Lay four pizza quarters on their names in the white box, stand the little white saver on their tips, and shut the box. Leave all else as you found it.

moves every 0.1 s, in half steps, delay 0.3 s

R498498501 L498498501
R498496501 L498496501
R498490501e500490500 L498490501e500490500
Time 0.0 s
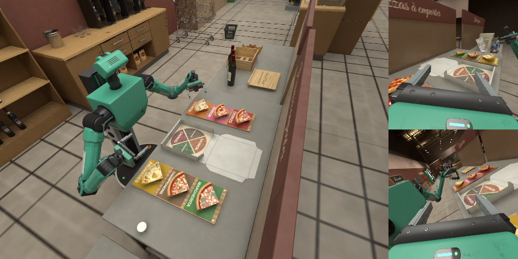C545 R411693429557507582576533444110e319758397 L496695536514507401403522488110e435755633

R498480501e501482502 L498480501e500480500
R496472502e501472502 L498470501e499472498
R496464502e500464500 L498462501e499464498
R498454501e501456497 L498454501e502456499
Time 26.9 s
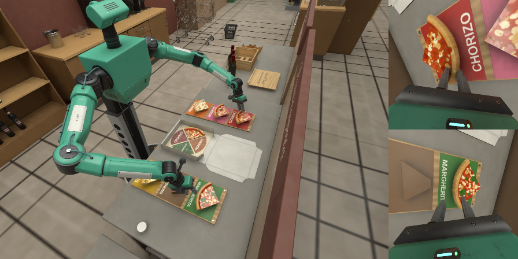C545 R482722360539592499591461488038e373636361 L579733528523591466449541576020e499663608

L498480501
L498466501499500498497
R497498504 L498458501
L499464503
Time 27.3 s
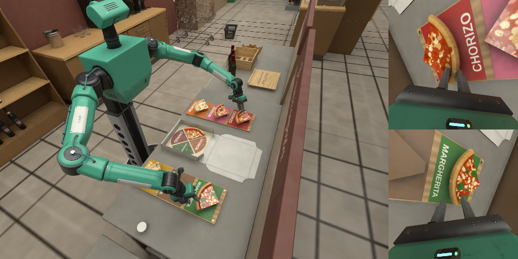C545 R484726353542591502590458503038e375639361 L580733528523591466449541576020e499663608

L498474501498500501497
R498498501 L498486501
hold
L498498501500500500497
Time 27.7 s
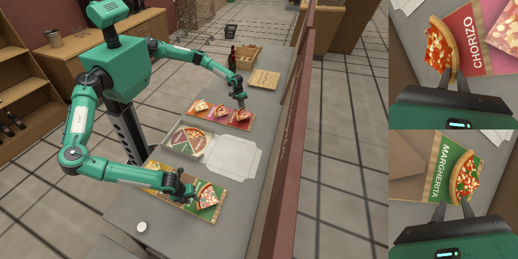C545 R484726354543590502590457503038e375639361 L579726528524591466449542576019e499660610

hold
hold
L498498501500500500497
hold
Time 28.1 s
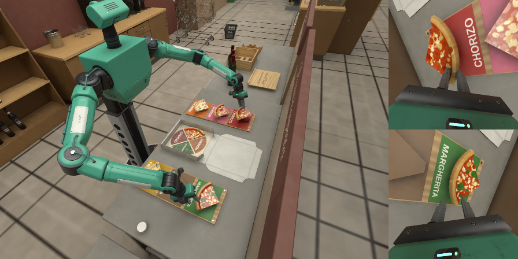C545 R484726354543590502590457503038e375639361 L580725528524591466449542575018e500660610

R499498503
L498496501500500500497
hold
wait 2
L488490499497500499497
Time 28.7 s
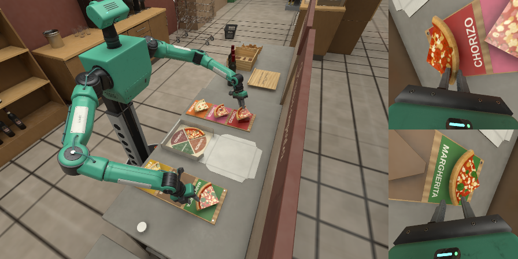C545 R484726354543590502590457503038e375639361 L580725528523591466449541576018e500660610

L478480496
L457474490500500500500
L435472481
L408480473
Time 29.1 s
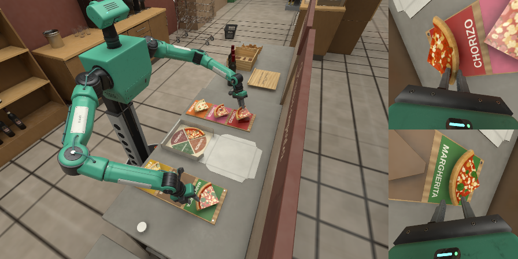C545 R484726354543590502590457503038e375639361 L578724527524591465449542575017e499659611

L389488466500500500497
L379492465
L375494465498502501500
L374494463
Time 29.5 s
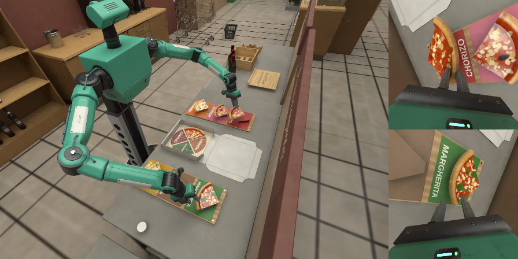C545 R484726354543590502590457503038e375639362 L563719523524591466449542576017e497658617

L374494463
L376494462
L374496463501502502500
L375498465502502504500
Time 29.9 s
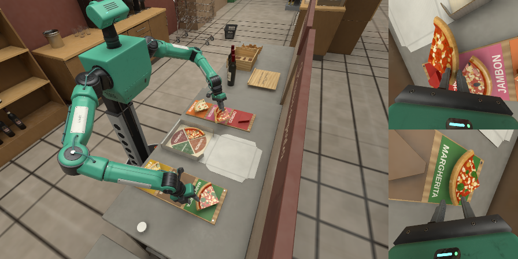C545 R484726354543590502590457503038e375639362 L536718515523591466450542576017e494659621

L374500463503502505497
R499496503 L375502465504502504500
L372500464505502506500
L372500464505500506500
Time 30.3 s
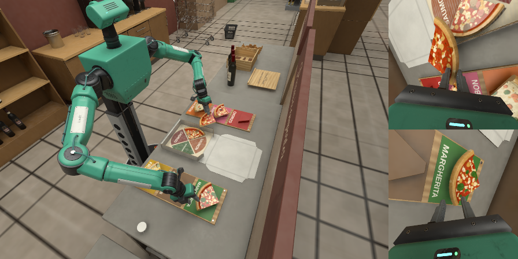C545 R484726354543590502590457503038e375639362 L510718507522592467450540577017e492665619

L375500465505500506500
L383504467504502504500
L394510473504502504500
L420528480
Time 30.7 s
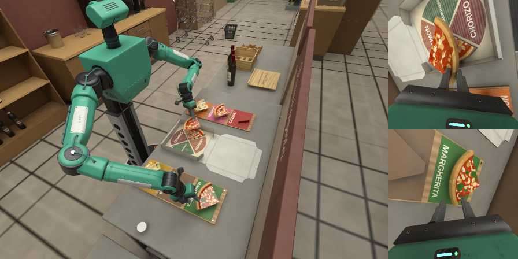C545 R484726354543590502590457503038e375639362 L483719499518594471449535579016e492675607

L452542489
L476542497
L492530502
L500516504499500503497
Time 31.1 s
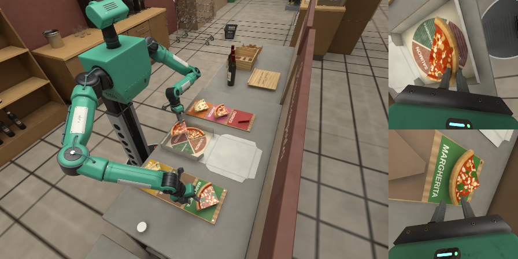C545 R484726354543590502590457503038e375639362 L464723493516595473449531580016e488686593

hold
L499498503500500500500
hold
hold
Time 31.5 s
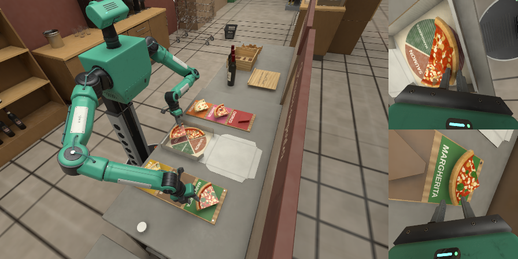C545 R484726354543590502590457503038e375639362 L462729493515595473448530580016e486689593

hold
hold
hold
L502498504
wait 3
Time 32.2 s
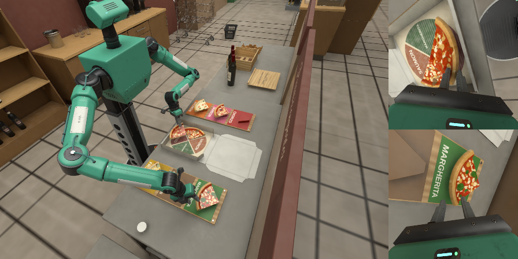C545 R484726354543590502590457503038e375639362 L462729493515595473448530580016e486689593

L500512500
L502526499498500501500
L503536501498502501497
L503538501
L501538502497500499500
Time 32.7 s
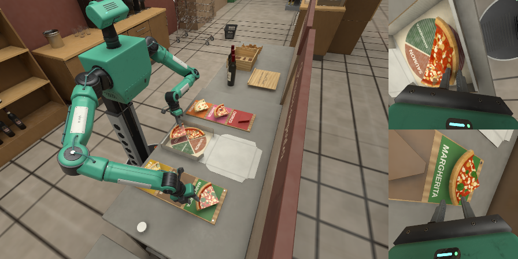C545 R484726354543590502590457503038e375639362 L462730493515595473448530580016e486689594

L500532500
L501524502
L503516501
L501508502
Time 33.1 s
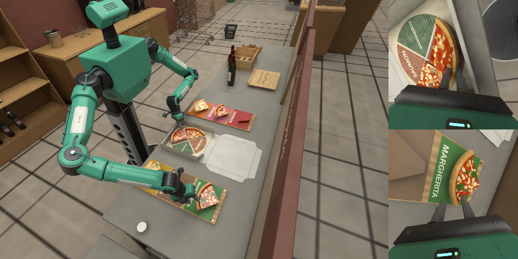C545 R484726354543590502590457503038e375639362 L463738492515595472449531580016e484690595

R499498503
hold
hold
L500498500500500500510
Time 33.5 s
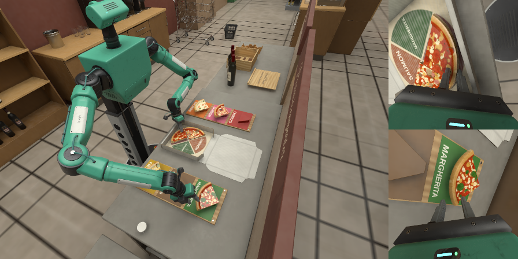C545 R484726354543590502590457503038e375639362 L464743492515595472449531580017e483691596

R499498503 L501496497500500500509
R505506502499500503500
R512516501499498503497 L501496502
R518528500 L498486505
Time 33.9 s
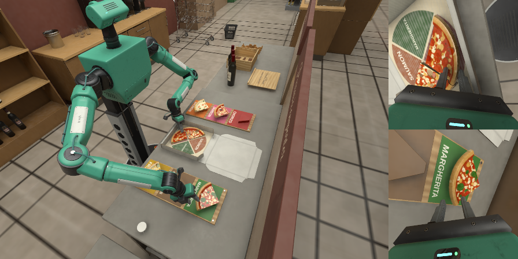C545 R484726354543590502590457503038e375639362 L464742492515595472449531580026e483691595

R521536498498498501500e538518512 L496472511
R519534502e539514511 L491448518
R511524504500500500497e527514509 L494430528
R504510503500500500500e514512506 L510430546500494500500
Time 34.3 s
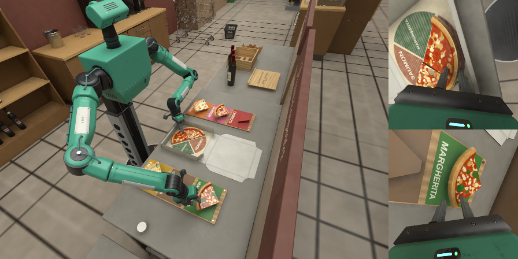C545 R487731353541591502591459504035e379641363 L463740492515595472449531580025e483691595

R499502503500500500497 L533442566499486498504
L560458588498478496500
R500496504500500500497 L579474603497474495503
L586482613499472494500
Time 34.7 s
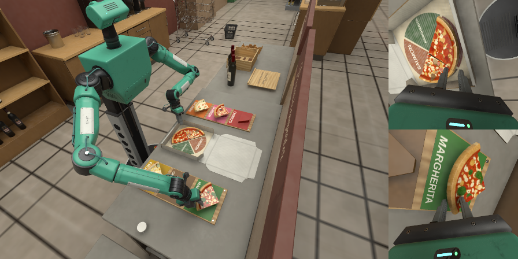C545 R490736353541591502591459505029e384644364 L464727499516595473446531578025e486687599

R499496503500500500497 L583486620499472494500
L569490624497472495500
R498496501500500500497 L558496628497474495505
L547502629496476493500
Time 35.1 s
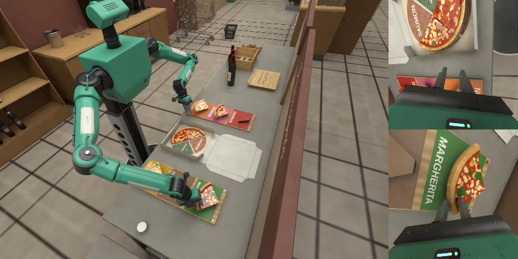C545 R490736353541591502591459505023e384644364 L481721521524594475434535566032e485672623

R498498501498500501497 L538506624496476493500
L517514599497478495500
L491520567496482497500
R500498500500500500497 L479520533498490496500
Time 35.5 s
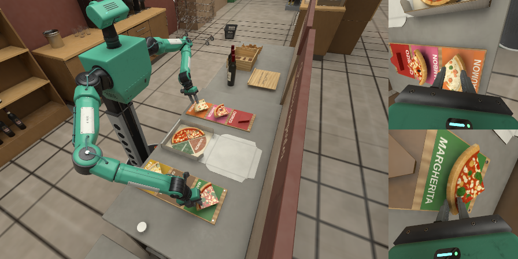C545 R490736353541591503591459505021e384644364 L492721545532592478425539554037e475648647

L475516508499494498500
R498490501 L481510498
R498482501499500498497 L491502500
R498468501
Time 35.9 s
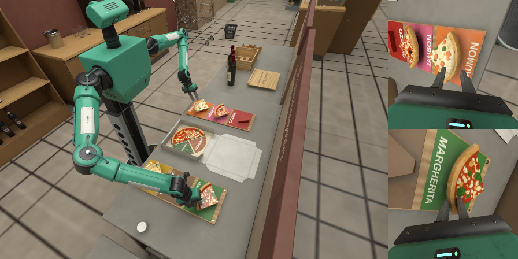C545 R490736353540592502591460505020e384644364 L492725560537591480420542542037e468635655

R496458502502500499497
R496462500
R498472501
R498486501500500500497
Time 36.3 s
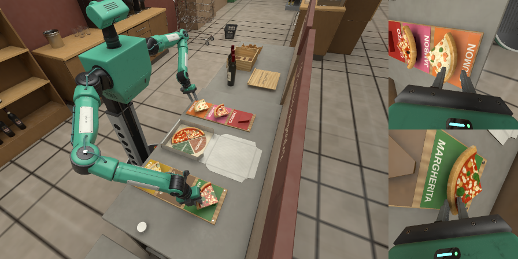C545 R490733353541591502591459505019e383642364 L490726560537591480419542542037e468637655

hold
R498498501
R498498501500500500497
hold
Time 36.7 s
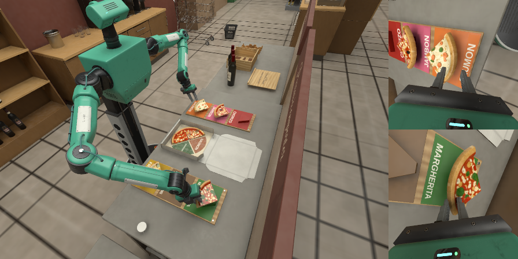C545 R490727353541591502591459505019e382640363 L490726560537591480419542542037e468637655

hold
R499496503499500498497
hold
R498498501
R498498501502500499497 L496500500
hold
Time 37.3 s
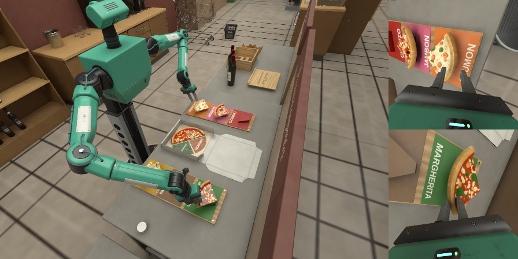C545 R490727353541591502591459505018e382640363 L490726560537591480419542542037e468637655

R498498501500500500500
hold
R498496501500500500497
R496492506500498500500
R496484515500496500500
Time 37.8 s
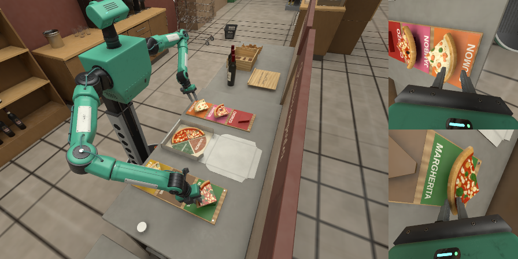C545 R490727353541591502591459505017e382640363 L490726560537591480419542542037e468637655

R494476537500486500500
R491472563500474500500
R489474593502458499497
R486484619502442499500
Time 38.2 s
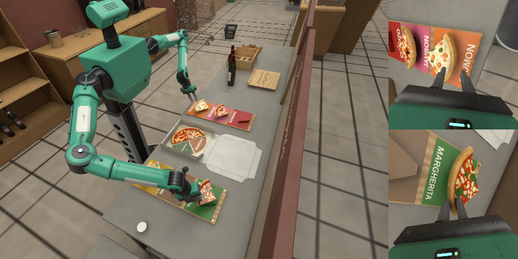C545 R490725355540591503591460507017e381639363 L490726560537591480419542542037e468637655

R483492634500432500500e513502503
R482496641500428500500e525502505
R482496641498428501500
R477498641495428503500
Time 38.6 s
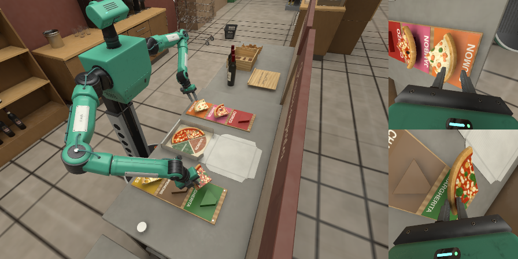C545 R487721377537591517583459538017e379638362 L490726560537591480419542542037e468637655

R477500641492430506500
R477502637488430508500 L498498501
R477504632484430508500
R479504627484432508500e596496539
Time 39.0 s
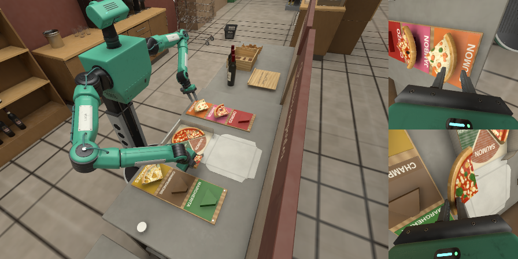C545 R483721406522593530553462576017e385639363 L490726560537591480419542542037e468637655

R480510611488442506497
R485520586491456505500
R489528553496474504500
R493530521499488503500
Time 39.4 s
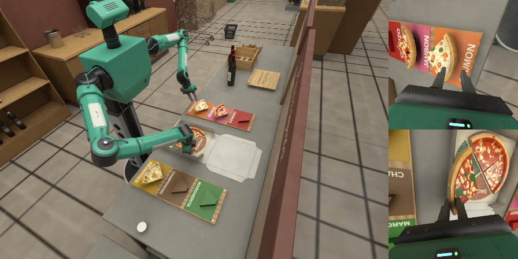C545 R479722434502597526510474596016e402639369 L490726560537591480419542542037e468637655

R495522503
R497510499
hold
hold
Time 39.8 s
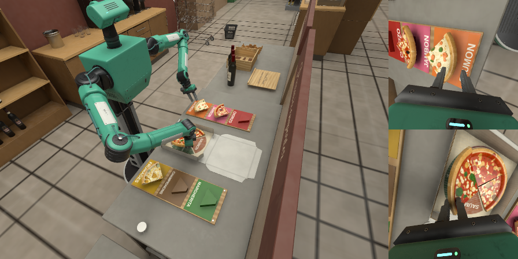C545 R477728444495597522494477597016e412642376 L490726560537591480419542542037e468637655

hold
hold
hold
hold
